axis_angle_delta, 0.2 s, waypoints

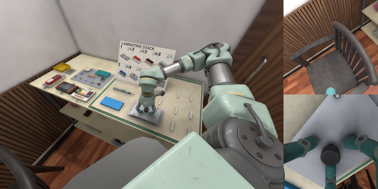R 379 -269 53, 3 -2 -100, -72 69 -4, 43, tips 0 -30 147, 26 15 146, -26 15 146. L 353 488 335, 79 20 -58, 35 -92 16, 142, tips 0 82 147, 71 -41 147, -71 -41 147. Base. Head -33 47. Camera 92 -45 577, 57 -38 -73, -55 -83 0

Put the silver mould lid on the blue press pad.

right position: 0.0 0.0 0.0; gripper: 5.5; thumb: 0.0 -0.2 0.0; index: 0.8 0.5 0.1; middle: -0.4 0.2 0.0
left position: 0.0 0.0 0.0; rotation: -0.20 -0.98 0.05 0.1
base: 0.0 0.0 0.0
